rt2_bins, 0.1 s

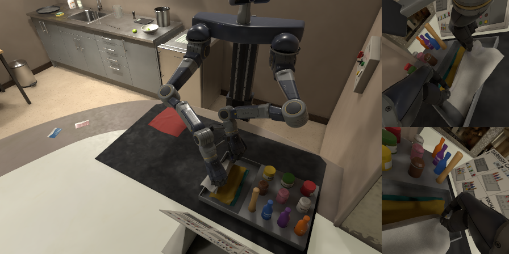R 578 80 71, -1 3 -100, 65 76 1, 0, tips 15 39 123, 17 53 124, 7 45 63, -10 43 56, -22 42 51. L 425 99 72, 3 0 -100, -68 -73 -2, 0, tips 13 -38 124, 17 -52 125, 6 -45 62, -10 -43 56, -22 -42 51. Base. Camera 1194 234 989, -67 -31 -67, -38 92 -4

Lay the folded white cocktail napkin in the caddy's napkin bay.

0 129 133 125 127 128 128 255 128 128 128 128 128 128 128 128 128 128 128 128 128 128 128 129 132 124 127 129 128 255 128 128 128 128 128 128 128 128 128 128 128 128 128 128 128 128 128 128
